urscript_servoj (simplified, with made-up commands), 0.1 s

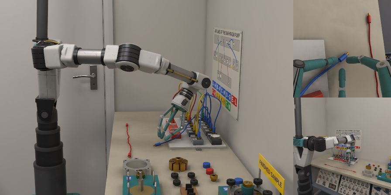R joints 98 25 -125 51 -69 103 53, 556 -274 41, -52 -27 -81, -75 59 29, 21, tips 0 -17 200, 14 8 200, -15 9 200. Torso joints 310. Base. Camera 350 -1933 583, 8 97 -21, 100 -8 0
servoj([1.7182, 0.4329, -2.1866, 0.8855, -1.2041, 1.7943, 0.9284])
rq_move(225)
set_thumb([0.000, -0.017, 0.200])
set_index([0.014, 0.008, 0.200])
set_middle([-0.015, 0.009, 0.200])
set_torso([0.310])
set_base([0.000, 0.000, 0.0000])

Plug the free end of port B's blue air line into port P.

servoj([1.6822, 0.4370, -2.1948, 0.8942, -1.2185, 1.7672, 0.9327])
rq_move(224)
set_base([0.000, 0.000, -0.0001])
